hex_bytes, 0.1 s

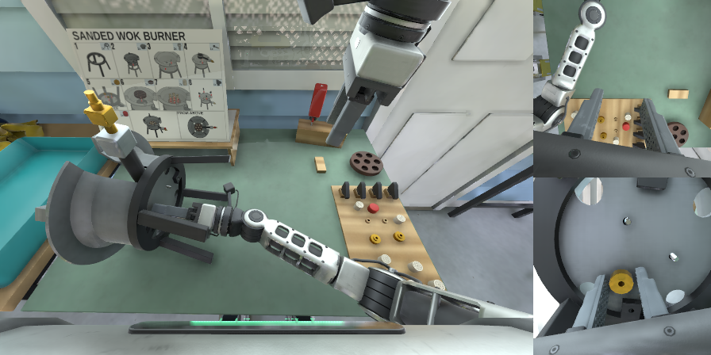R -234 361 187, -98 -19 9, -15 93 34, 32. L 108 172 236, -14 99 3, 22 0 98, 44. Base. Head 0 52. Camera 497, 0 79 62, 100 0 0

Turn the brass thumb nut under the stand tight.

8088037FD8077FF546B4D80080080080080080099B800800800800800
